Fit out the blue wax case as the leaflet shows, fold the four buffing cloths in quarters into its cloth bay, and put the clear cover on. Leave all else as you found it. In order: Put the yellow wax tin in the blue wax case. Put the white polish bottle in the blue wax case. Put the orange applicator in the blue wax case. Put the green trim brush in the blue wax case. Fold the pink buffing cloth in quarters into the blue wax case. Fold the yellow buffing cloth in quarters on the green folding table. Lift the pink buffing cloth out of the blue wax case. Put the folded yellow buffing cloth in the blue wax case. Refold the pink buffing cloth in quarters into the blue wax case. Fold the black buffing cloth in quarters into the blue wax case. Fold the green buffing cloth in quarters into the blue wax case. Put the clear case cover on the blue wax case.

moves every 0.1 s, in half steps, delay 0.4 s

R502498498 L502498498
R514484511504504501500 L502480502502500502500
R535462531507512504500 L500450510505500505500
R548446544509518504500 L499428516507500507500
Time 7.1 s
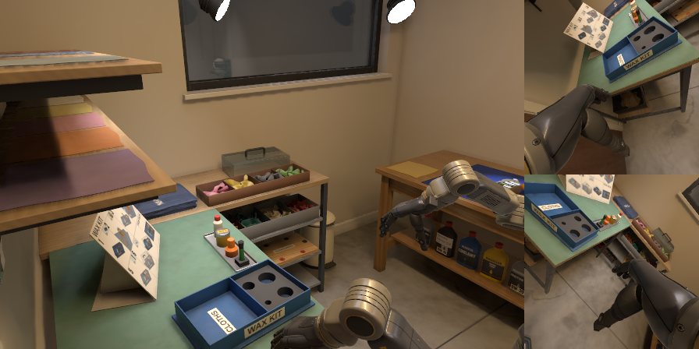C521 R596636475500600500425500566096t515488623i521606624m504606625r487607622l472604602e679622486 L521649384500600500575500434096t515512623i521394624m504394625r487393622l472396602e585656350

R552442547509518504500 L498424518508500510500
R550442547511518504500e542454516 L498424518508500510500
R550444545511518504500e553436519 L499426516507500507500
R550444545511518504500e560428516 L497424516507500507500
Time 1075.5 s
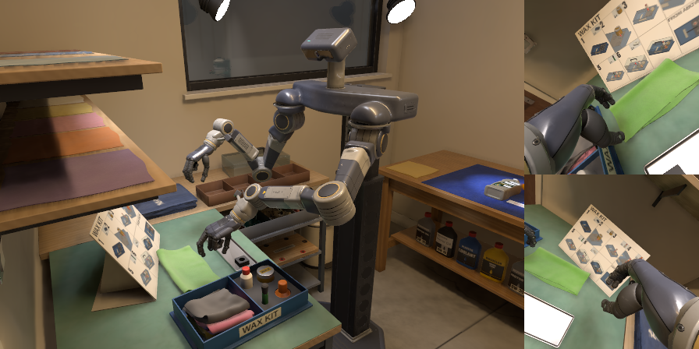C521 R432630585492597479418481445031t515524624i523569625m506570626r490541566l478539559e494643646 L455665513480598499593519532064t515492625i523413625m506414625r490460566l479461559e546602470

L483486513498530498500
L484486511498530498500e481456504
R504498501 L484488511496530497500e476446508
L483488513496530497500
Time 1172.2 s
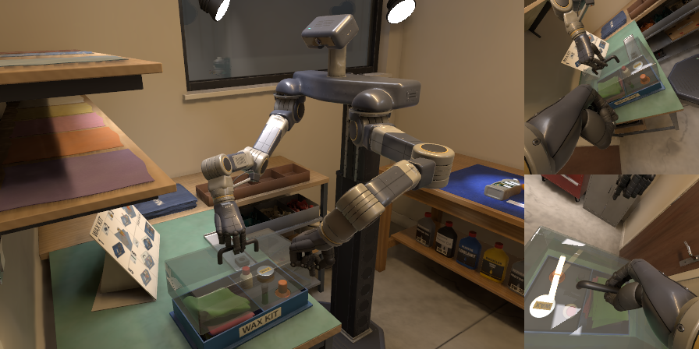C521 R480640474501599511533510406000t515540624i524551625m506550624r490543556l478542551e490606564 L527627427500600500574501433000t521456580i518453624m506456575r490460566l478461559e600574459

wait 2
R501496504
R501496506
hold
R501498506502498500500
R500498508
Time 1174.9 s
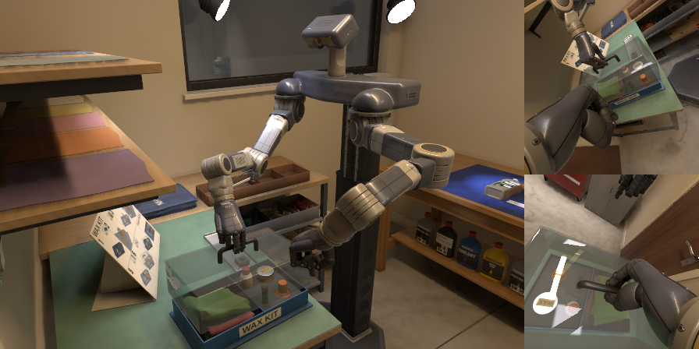C521 R480641476501599512534511407000t515540624i524551625m506550624r490543556l478542551e490606564 L527627427500600500574501433000t521456580i518453624m506456575r490460566l478461559e600574459

hold
hold
hold
hold
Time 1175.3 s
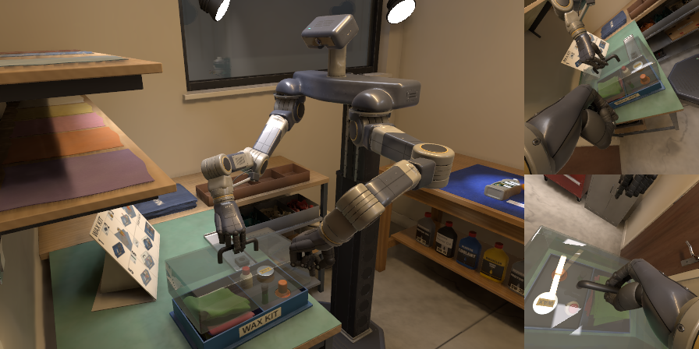C521 R480640476501599512534511407000t515540624i524551625m506550624r490543556l478542551e490606564 L527627427500600500574501433000t521456580i518453624m506456575r490460566l478461559e600574459

R501498504
hold
R501498504
R501498504
R501500504
R502502502
R502504502
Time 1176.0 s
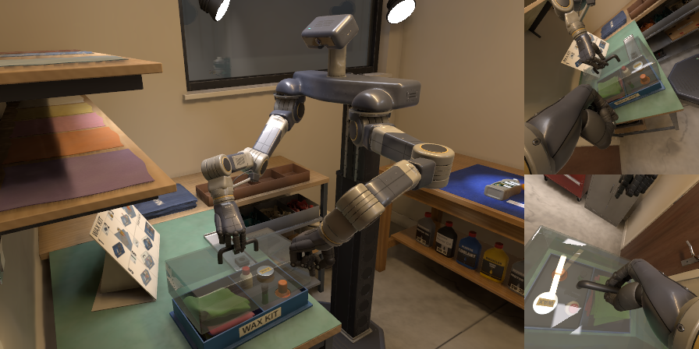C521 R480641476501599513534511407000t515540624i524551625m506550624r490543556l478542551e490607564 L527627427500600500574501433000t521456580i518453624m506456575r490460566l478461559e600574459

R502506502
R501508504
R501508504
R501508504
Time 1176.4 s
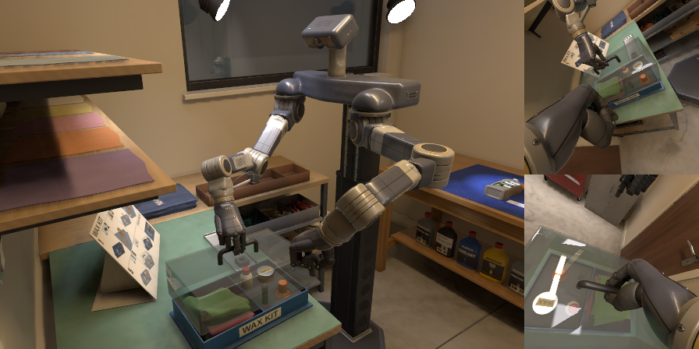C521 R480642476501599512534511407000t515540624i524551625m506550624r490543556l478542551e490607565 L527627427500600500574501433000t521456580i518453624m506456575r490460566l478461559e600574459

R501508504
R502508502
R502510502
R501510504
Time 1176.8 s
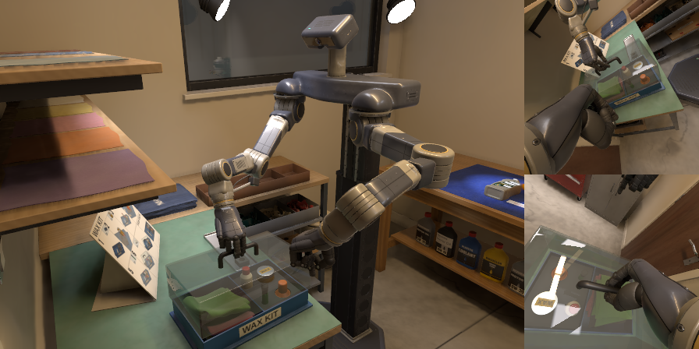C521 R480645476501599513534511407000t515540624i524551625m506550624r490543556l478542551e490608565 L527627427500600500574501433000t521456580i518453624m506456575r490460566l478461559e600574459

R501508504
R501506504
R502506502
R502504502
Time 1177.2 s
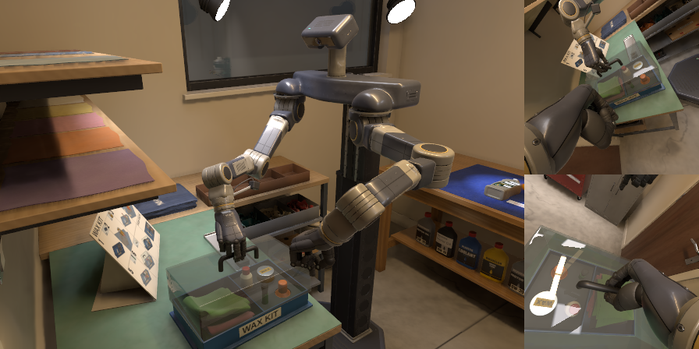C521 R480648476501599513534511407000t515540624i524551625m506550624r490543556l478542551e491609565 L527627427500600500574501433000t521456580i518453624m506456575r490460566l478461559e600574459

R502500502
R501500504
R501500504
R501498504
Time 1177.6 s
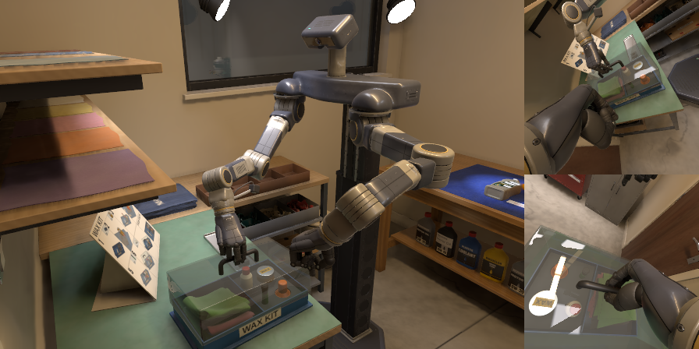C521 R480650476501599513534511407000t515540624i524551625m506550624r490543556l478542551e491609565 L527627427500600500574501433000t521456580i518453624m506456575r490460566l478461559e600574459

R501498504
hold
hold
hold
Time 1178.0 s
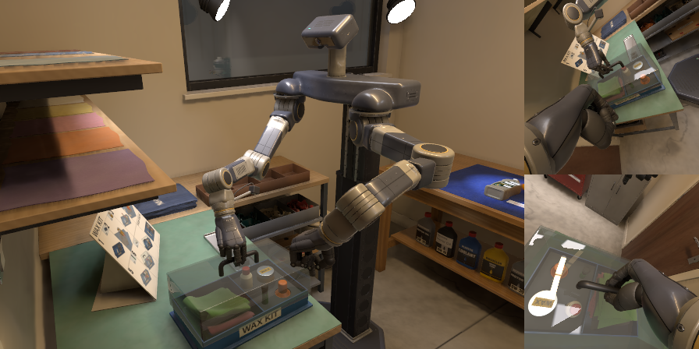C521 R480651476501599513534511407000t515540624i524551625m506550624r490543556l478542551e491609565 L527627427500600500574501433000t521456580i518453624m506456575r490460566l478461559e600574459

R502498502
R502500502
R502500502
R502502502
R502506502
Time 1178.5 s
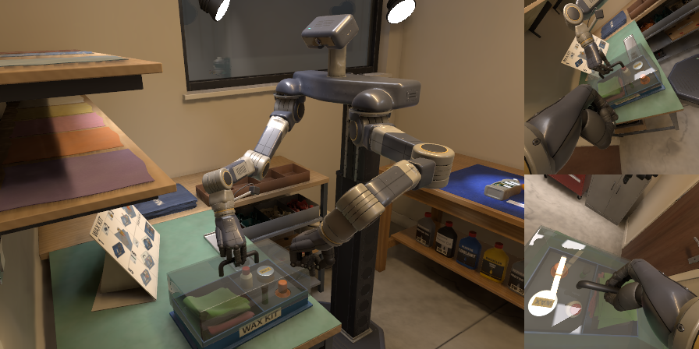C521 R480651476501599513534511407000t515540624i524551625m506550624r490543556l478542551e491609566 L527627427500600500574501433000t521456580i518453624m506456575r490460566l478461559e600574459

R502506502
R502506502
R502506500
R502504500
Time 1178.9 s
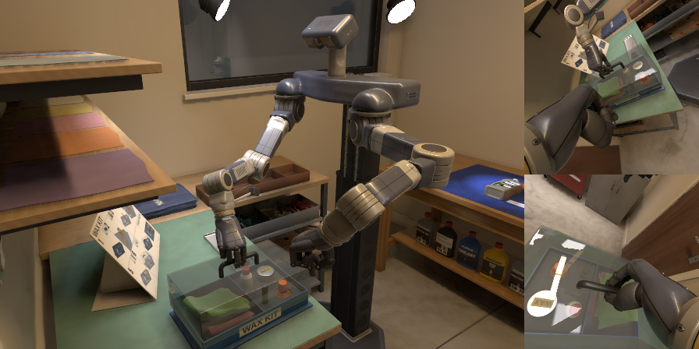C521 R480653475501599512534511407000t515540624i524551625m506550624r490543556l478542551e491609565 L527627427500600500574501433000t521456580i518453624m506456575r490460566l478461559e600574459

R500502500
R500504500
R502504500
R502504500
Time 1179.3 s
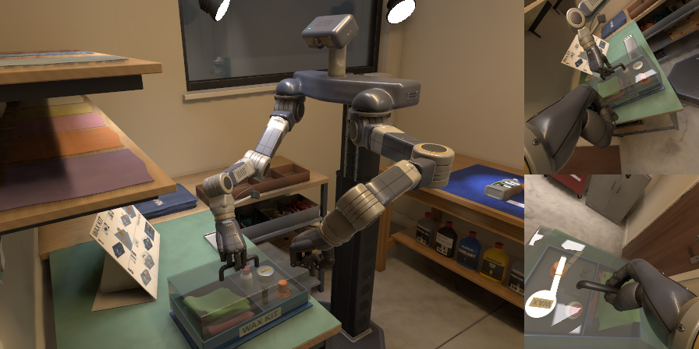C521 R480655475501599513534511407000t515540624i524551625m506550624r490543556l478542551e492609565 L527627427500600500574501433000t521456580i518453624m506456575r490460566l478461559e600574459

R500502502
R500504502
R500502502
R502502502
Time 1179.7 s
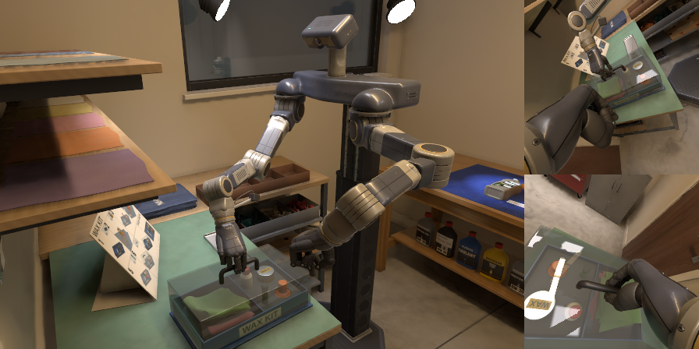C521 R480657474501599513534511407000t515540624i524551625m506550624r490543556l478542551e492609564 L527627427500600500574501433000t521456580i518453624m506456575r490460566l478461559e600574459

R502502502
hold
hold
R501496504
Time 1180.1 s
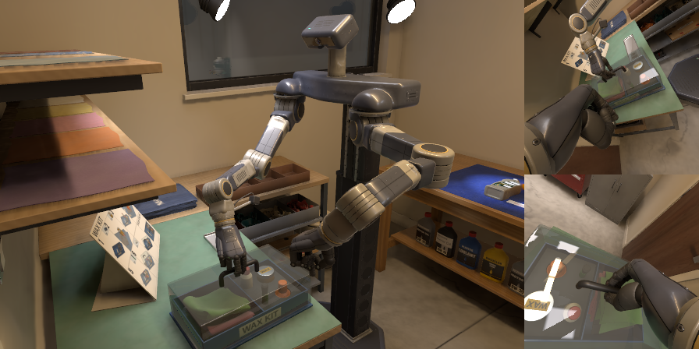C521 R480658474501599513534511407000t515540624i524551625m506550624r490543556l478542551e492608564 L527627427500600500574501433000t521456580i518453624m506456575r490460566l478461559e600574459

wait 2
R501500504
R501502504
R501506504
R501508504
R501510504t504509497m500499499
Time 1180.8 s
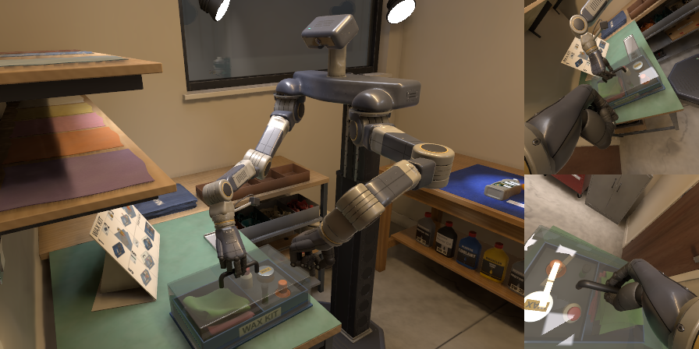C521 R480659473501599512534511407000t516540624i524551625m506550624r490543556l478542551e492608564 L527627427500600500574501433000t521456580i518453624m506456575r490460566l478461559e600574459

R501510504
R501508504t501509497i498494498
R503506505t501509497m500499500
R503504505t500509497i499496499
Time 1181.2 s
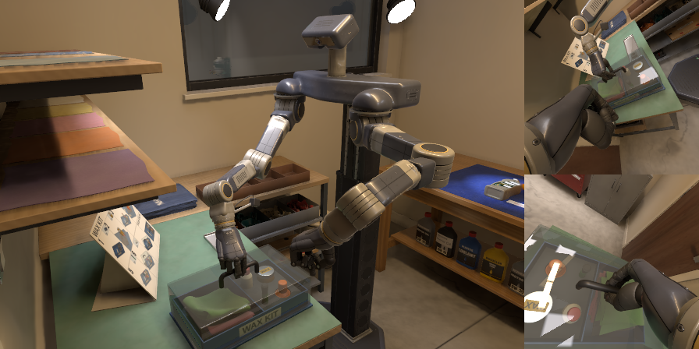C521 R480660473501599512534511407000t516540624i524549625m506549623r490543556l478542551e493608564 L528627427500600500574501433000t521456580i518453624m506456575r490460566l478461559e600574459

R501504504
R501504504500500500500
Ri498495498
hold
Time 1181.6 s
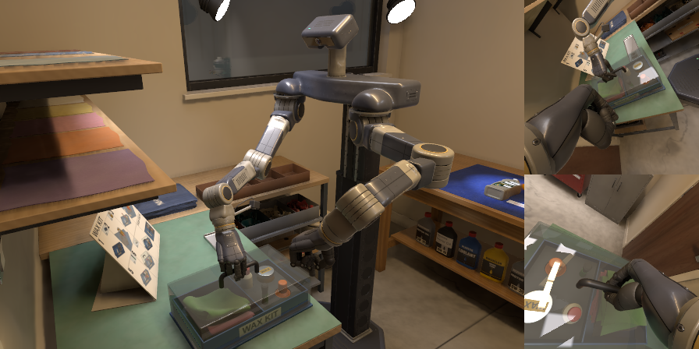C521 R480662473501599512534511407000t515541623i523549625m506550623r490543556l478542551e493608564 L527627427500600500574501433000t521456580i518453624m506456575r490460566l478461559e600574459

hold
R501506506
R501508506
R501510506
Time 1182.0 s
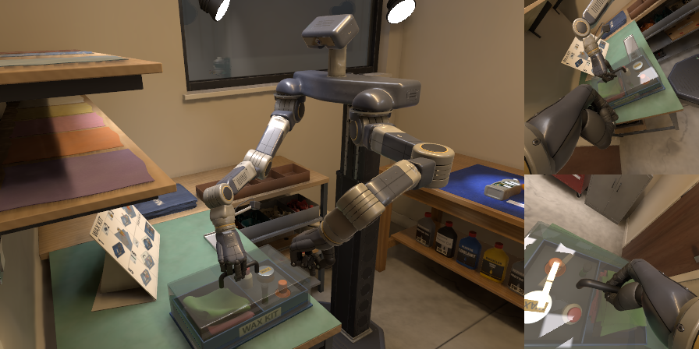C521 R480662473501599511534511407000t515541623i523549625m506550623r490543555l478542551e493608564 L527627427500600500574501433000t521456580i518453624m506456575r490460566l478461559e600574459

hold
R501510506
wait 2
R501512506
R501514506
R500516508
R500518508
hold
R500518508
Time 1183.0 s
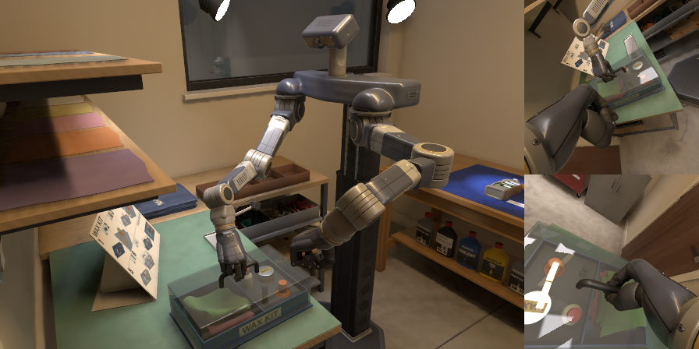C521 R480662473501599511534510406000t515541624i523548625m506549623r490543555l478542551e493608564 L528627427500600500574501433000t521456580i518453624m506456575r490460566l478461559e600574459

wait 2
R498522512
R493526515504502501500
R493520515
R493514515
R495508513
R495500513
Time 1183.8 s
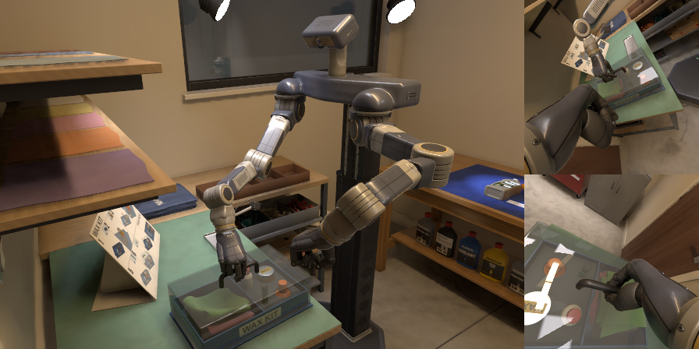C521 R480662473501599510534509406000t514541624i523547625m506549623r490544556l478542551e493608564 L528627427500600500574501433000t521456580i518453624m506456575r490460566l478461559e600575459

R496496511
R496492509502502498500
R498488508
R499488506m500498499
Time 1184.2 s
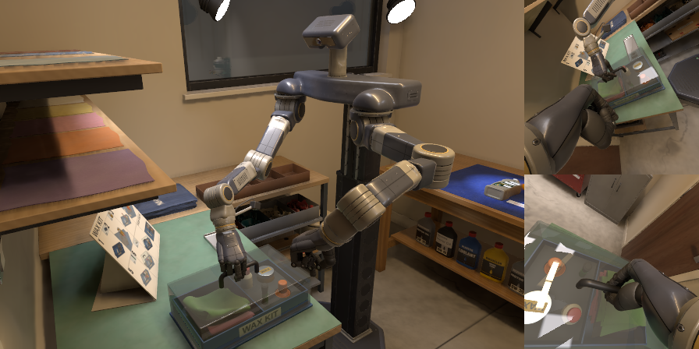C521 R480662474500599512534511407000t515541623i523549625m506549623r490544556l478542551e493609564 L527627427500600501574501433000t521456580i518453624m506456575r490460566l478461559e600575459

R499488504i498494497
R500488502
R502488502
hold
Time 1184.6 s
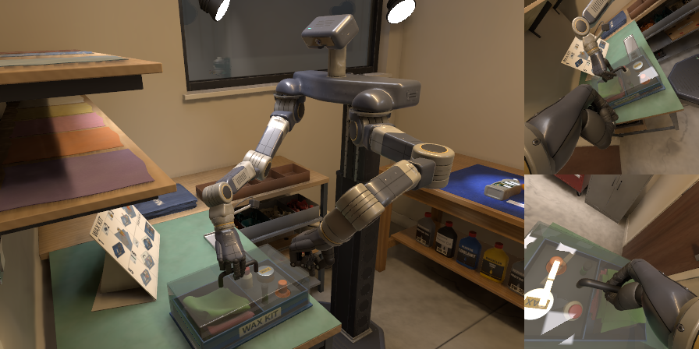C521 R479661474501599513533512406000t515542623i524550625m506550624r490544556l478542551e492609565 L527627427500600500574501433000t521456580i518453624m506456575r490460566l478461559e600574459

hold
R501494504
hold
R501496504
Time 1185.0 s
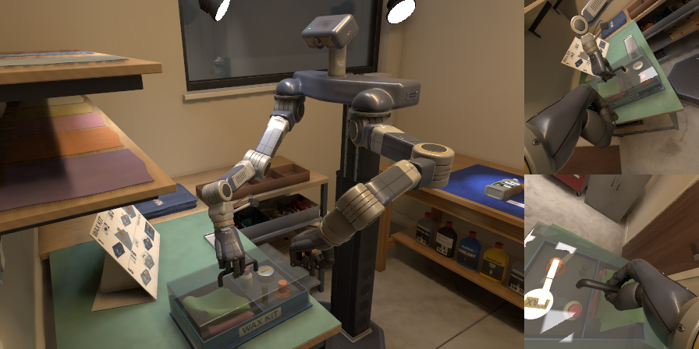C521 R479660474501599513533512406000t515542623i523550625m506550624r490544556l478542551e492609564 L527627427500600500574501433000t521456580i518453624m506456575r490460566l478461559e600574459

hold
hold
R504496503
R504496501
hold
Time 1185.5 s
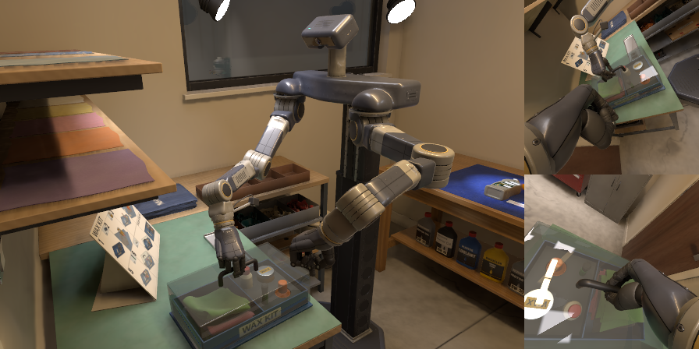C521 R479660474501599513533512406000t515542623i523550625m506550624r490544556l478542551e492609564 L527627427500600500574501433000t521456580i518453624m506456575r490460566l478461559e600574459

R504496501
hold
R504496501
hold
R504496503
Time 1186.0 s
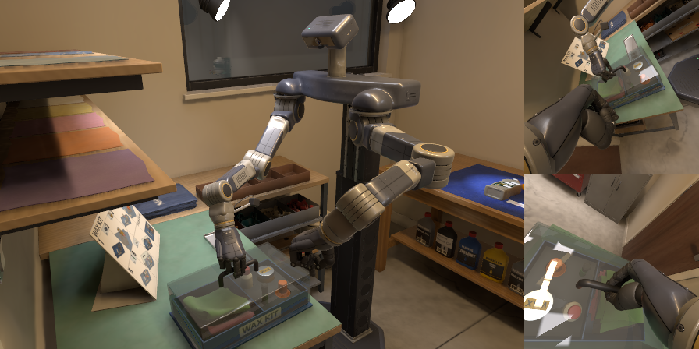C521 R480660474501599513533512406000t515542623i523550625m506550624r490544556l478542551e492608564 L527627427500600500574501433000t521456580i518453624m506456575r490460566l478461559e600574459

hold
hold
hold
hold
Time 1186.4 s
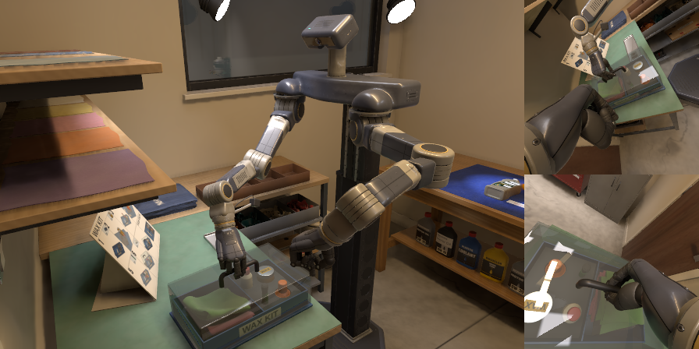C521 R480660473501599513533512406000t515542623i523550625m506550624r490544556l478542551e493608564 L527627427500600500574501433000t521456580i518453624m506456575r490460566l478461559e600574459

R501498504
R501502504
R503504505
R504504503
R501506504
R501508504i499494498
R501508504
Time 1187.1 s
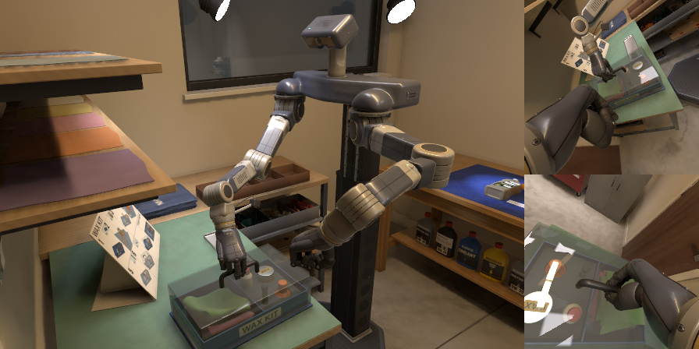C521 R480661473501599513533512406000t515542623i523550625m506550624r490544556l478542551e493608564 L527627427500600500574501433000t521456580i518453624m506456575r490460566l478461559e600574459

R501508504i499495498
R501512504
R501512504
R501516506i498496499
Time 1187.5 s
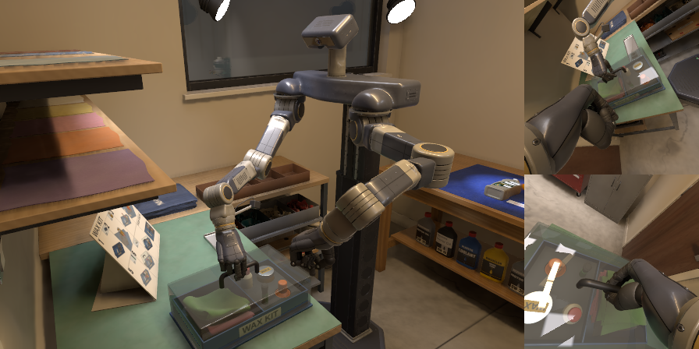C521 R480662473501599512533511406000t515542623i524549625m506550623r490544556l478542551e493608563 L528627427500600500574501433000t521456580i518453624m506456575r490460566l478461559e600574459

hold
R500512508
Rt502510497
R500510508
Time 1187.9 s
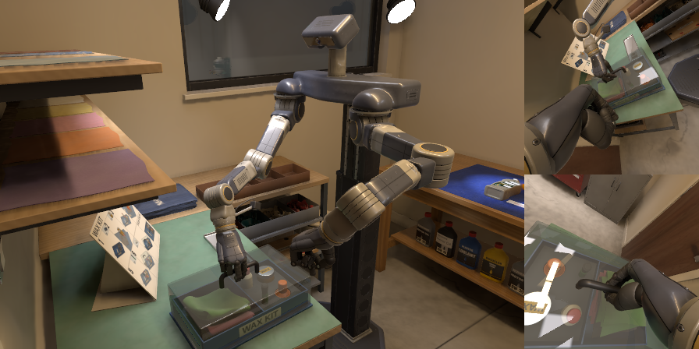C521 R480662473500599511533511406000t515541623i524548625m506549623r490544555l478542551e493608563 L528627427500600500574501433000t521456580i518453624m506456575r490460566l478461559e600574459

R500504508
R500500508
R501496506i499495498
R501492506
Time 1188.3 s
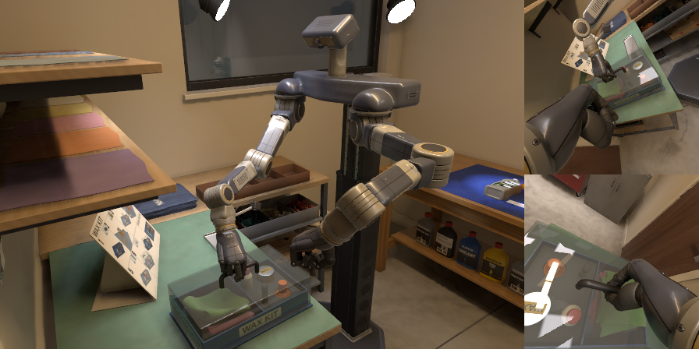C521 R480662473501599511533511406000t514541624i523548625m506549623r490544555l478542551e493608563 L528627427500600500574501433000t521456580i518453624m506456575r490460566l478461559e600575459

R501488506
hold
R501490504t501509497
hold
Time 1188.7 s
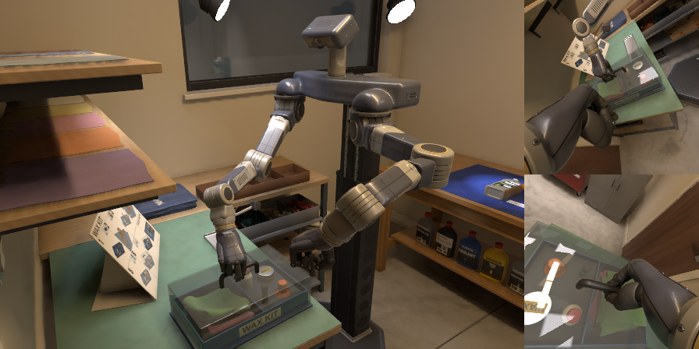C521 R480662473501599513533512406000t515541624i523549625m506549623r490544556l478542551e493608563 L527627427500600501574501433000t521456580i518453624m506456575r490460566l478461559e600574459

hold
hold
R502496502t501504499i499497499m500499500
Rt501500500i500499500m500499500
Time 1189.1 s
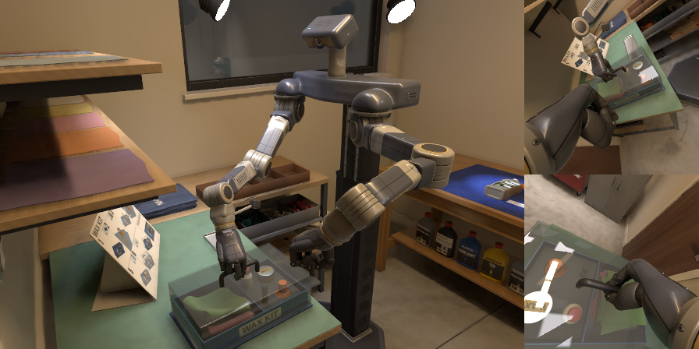C521 R480661473501599513533512406000t515542624i524549625m506549623r490544556l478542551e493608564 L527627427500600500574501433000t521456580i518453624m506456575r490460566l478461559e600574459

Rt500499500i500501500m500502500
Rt500498500i500505501m500503500
Rt500497500m500505500
R501496504t500492500i501512500m500509501r500499502l500499501
Rt500482499i500521498m500517501r500496504l501498505
Rt500475499i500529498m500519501r500499504l500499503
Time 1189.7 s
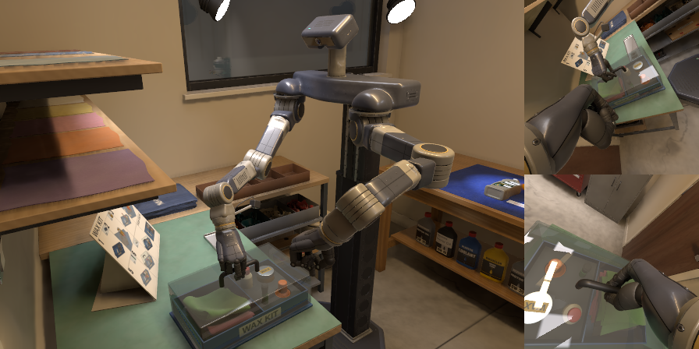C521 R480661473501599513533512406000t515539624i524550626m506551624r490544556l478542551e493608563 L527627427500600500574501433000t521456580i518453624m506456575r490460566l478461559e600574459

Rt500481500i499517499m500519501r500499507l501498505
Ri500511500m500514500r500500505l500500503
Rm500508500r500499505
Rr500500502l500500502
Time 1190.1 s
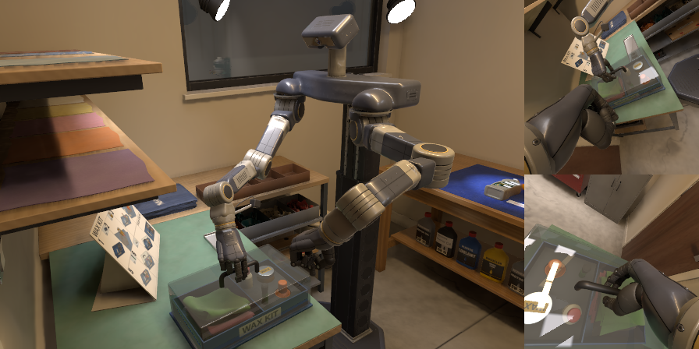C521 R480660473501599513533512406032t515522624i524570625m506567625r490541559l478541554e493608563 L528627427500600500574501433000t521456580i518453624m506456575r490460566l478461559e600574459

Rr500500502
Rr500500501
hold
Rl501500501
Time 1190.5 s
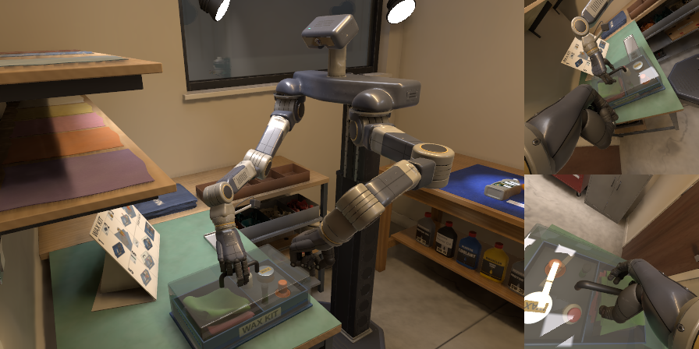C521 R480661473501599513533512406054t515512624i524581625m506581625r490541566l478540558e493608563 L527627427500600500574501433000t521456580i518453624m506456575r490460566l478461559e600574459

hold
R501496504l500499501
hold
R501496504
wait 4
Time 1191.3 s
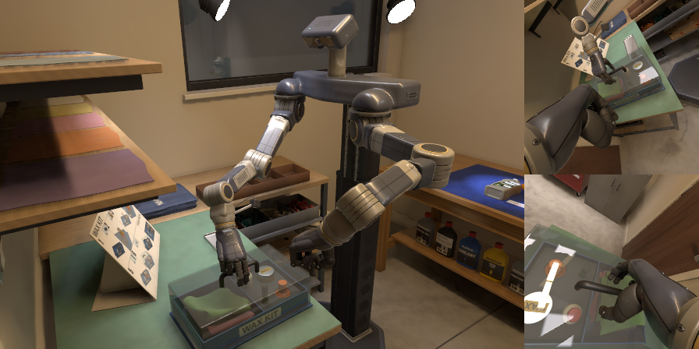C521 R480660473501599513533512406054t515512624i524581625m506581625r490540566l478539560e493608563 L527627427500600500574501433000t521456580i518453624m506456575r490460566l478461559e600574459

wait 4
R501484504
R501468504
R501450504
R501438504
R498434510
R497436518500502500500e483490505
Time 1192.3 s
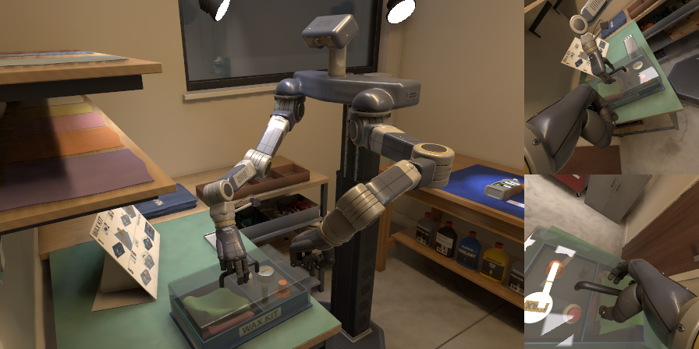C521 R480656473501599513533512406054t515512624i524581625m506581625r490540566l478539560e492608564 L527627427500600500574501433000t521456580i518453624m506456575r490460566l478461559e600574459

R493448535500506500500
R490460553498512500500
R488470563498514500500
R488476563498512502500
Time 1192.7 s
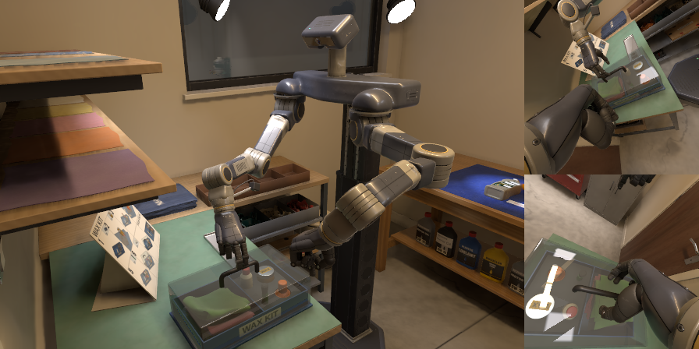C521 R480644475501599512532511406054t515512624i524581625m506581625r490540566l478539560e490606564 L528627427500600501574501433000t521456580i518453624m506456575r490460566l478461559e600574459

R488478561500512502500
R488478561500512500500
R486476562500512500500
R488476563498512500500
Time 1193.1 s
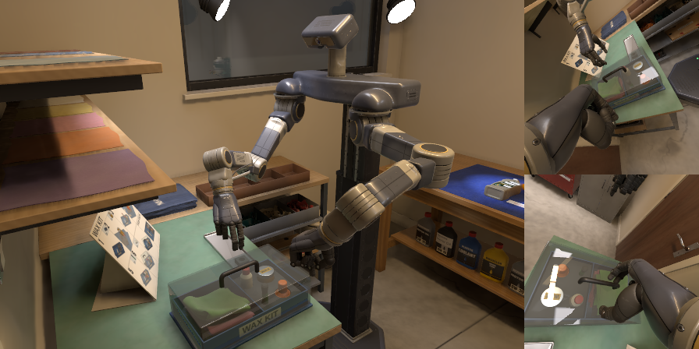C521 R477636488501599510523509403054t515512624i524581625m506581625r490540566l478539560e487615573 L527627427500600500574501433000t521456580i518453624m506456575r490460566l478461559e600574459

R487478565498514502500
R485478566500514502500
R487482565500512500500
R488486563498512500500
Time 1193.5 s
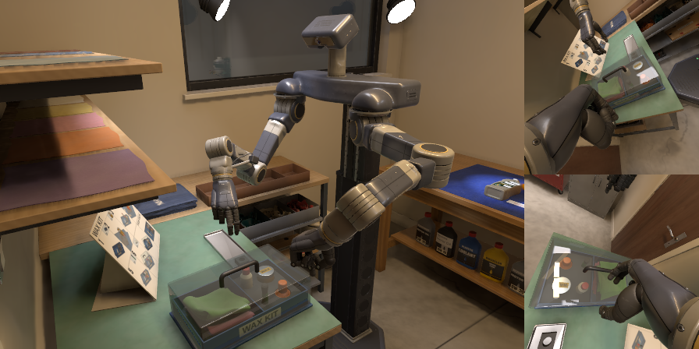C521 R474632499502600508515508401054t515512624i524581625m506581625r490540566l478539560e487621581 L527627427500600501574501433000t521456580i518453624m506456575r490460566l478461559e600574459

R487490565498512500500
R487492565500512502500
R487494565500512502500
R489494567498512500500
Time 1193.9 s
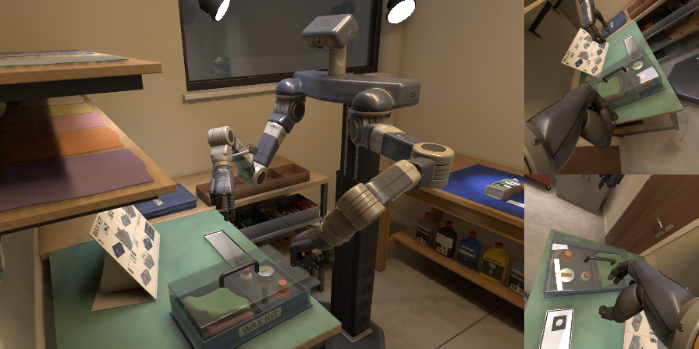C521 R471628513502600507504506400054t515512624i524581625m506581625r490540566l478539560e487627588 L527627427500600501574501433000t521456580i518453624m506456575r490460566l478461559e600574459

R488494569498512500500
R488494569498514502500
R487494567500514502500
R487494565500512500500
